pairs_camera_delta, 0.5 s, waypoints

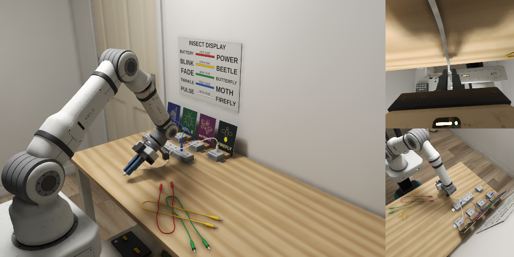R -250 163 1200, -66 72 -23, 59 30 -75, 10. Base. Camera 1465, -1 -93 -37

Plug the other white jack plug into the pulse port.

position x=+73 y=-64 z=+30 rotation rx=+20.1 ry=+2.9 rz=-25.3 grip=-10 | base forward=+0 left=+0 turn_left=+0.0
